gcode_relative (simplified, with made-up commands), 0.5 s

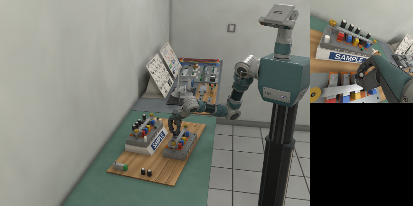R 271 -467 103, 2 -1 -100, -14 -99 1, 15, tips 15 31 124, 24 61 125, 6 62 125, -10 40 62, -21 39 56. Base. Camera 1581 572 959, -69 -62 -38, -67 74 -1

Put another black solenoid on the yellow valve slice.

G91 G1 X-0.1 Y0.0 Z-4.1 A0.0 B0.0 C0.0 S0.6
M100 (thumb) -0.8 -2.5 0.3
M100 (index) -0.1 0.8 -0.3
M100 (middle) 0.0 -0.2 0.1
M100 (ring) 0.1 1.6 -4.2
M100 (little) -0.5 1.6 -3.5
